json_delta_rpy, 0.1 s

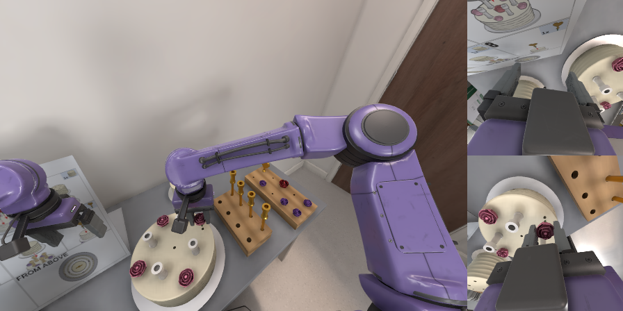R 385 28 161, 0 -1 -100, -10 -100 1, 34. L 400 339 172, 0 0 -100, 0 -100 0, 94. Base. Camera 134 -18 592, 76 -17 -63, -21 -98 0

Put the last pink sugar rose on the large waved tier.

{"right": {"grip": 0.33}}
